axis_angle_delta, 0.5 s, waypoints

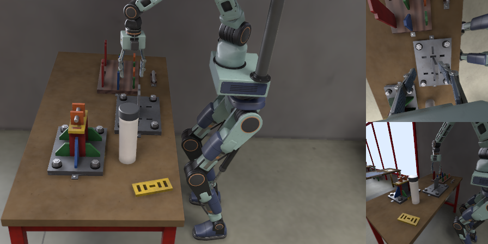R 463 56 942, 0 0 -100, -98 -19 0, 71. Base. Camera 456 1716 1839, -12 -82 -56, -99 8 10

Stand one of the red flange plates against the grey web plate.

position: 5.6 -7.2 0.1; rotation: 0.00 0.00 1.00 38.5
base: 0.0 0.0 0.0
